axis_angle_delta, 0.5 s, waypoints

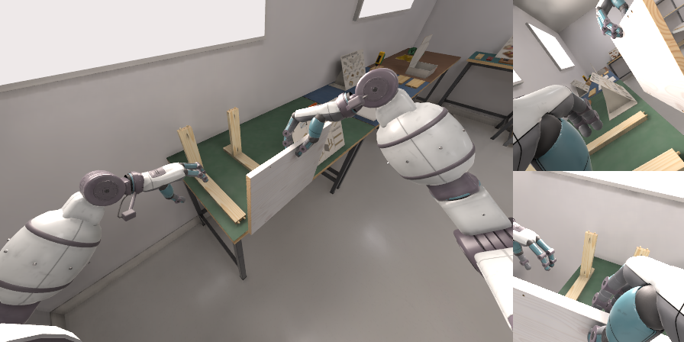R 584 -105 1169, -24 26 -93, 68 73 3, 12, tips 21 45 153, 34 78 154, 9 77 154. L 532 249 1021, 30 -30 -91, -64 64 -42, 85, tips 21 -5 153, 34 -111 155, 9 -111 154. Base. Head 2 46. Camera 127 3 1537, 69 3 -72, 4 -100 0

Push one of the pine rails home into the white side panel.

right position: 0.0 -0.1 0.3; rotation: -0.28 -0.96 -0.01 0.2; gripper: 0.0; thumb: 0.4 2.7 -1.0; index: -0.2 -1.2 -0.3; middle: -0.1 -1.4 -0.6
left position: -0.1 0.0 0.1; rotation: -0.05 -1.00 0.01 0.1; gripper: 8.5; thumb: 0.0 0.0 0.0; index: 0.0 0.0 0.0; middle: 0.0 0.0 0.0
base: -0.4 4.6 -1.5
head: 0.5 0.0
